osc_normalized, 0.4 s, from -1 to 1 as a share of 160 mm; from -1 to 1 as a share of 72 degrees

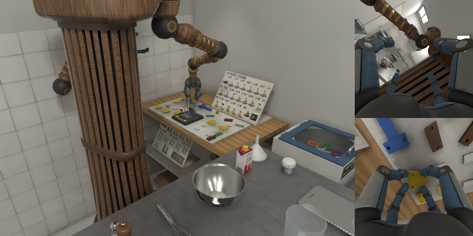R 716 -54 918, 0 0 -100, -4 100 0, 48, tips 0 -32 178, 36 1 179, 0 36 179, -30 -3 177. L 259 95 1388, -25 -92 30, 38 19 90, 138, tips 0 79 179, 78 0 179, 0 -79 179, -78 0 179. Base. Camera -1034 -995 1714, 76 48 -44, 52 -85 -2

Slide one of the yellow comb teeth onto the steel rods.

[-0.393, -0.132, 0.313, 0.005, -0.005, 0.078, 0.65, 0.000, -0.007, 0.001, 0.000, 0.000, 0.000, 0.005, 0.013, 0.006, -0.006, 0.016, 0.004, -0.004, -0.003, 0.001, 0.000, 0.000, 0.000, -0.41, 0.000, 0.000, 0.000, 0.000, 0.000, 0.000, 0.000, 0.000, 0.000, 0.000, 0.000, 0.000, 0.000, 0.000, 0.000]
